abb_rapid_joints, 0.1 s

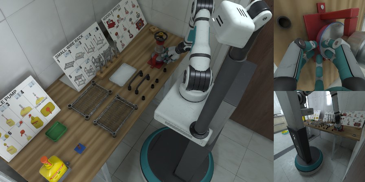R joints 63 57 108 -92 -33 94, 415 -397 804, 57 6 -82, 42 -88 23, 28, tips 0 -21 147, 21 -7 147, 13 18 147, -13 17 147, -21 -7 147. Torso joints 761. Base. Camera -77 734 2093, 32 -48 -82, -83 -56 1
MoveAbsJ [63.0,56.7,107.8,-91.9,-32.7,93.9], vmax, fine, tool0;
g_MoveTo 27.6;
Set_thumb [0.0,-21.4,146.9];
Set_index [21.1,-7.0,146.5];
Set_middle [13.2,17.8,147.0];
Set_ring [-13.2,17.3,146.6];
Set_little [-20.9,-6.6,147.0];
Set_torso [761.4];
Set_base [0.0,0.0,0.0];

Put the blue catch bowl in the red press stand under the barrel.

MoveAbsJ [63.7,54.6,109.2,-93.6,-32.9,95.2], vmax, fine, tool0;
g_MoveTo 34.4;
Set_thumb [0.0,-26.4,146.9];
Set_index [25.0,-8.5,146.5];
Set_middle [15.2,21.3,147.0];
Set_ring [-15.2,21.8,146.6];
Set_little [-25.3,-8.1,147.0];
Set_base [0.0,-0.1,0.0];
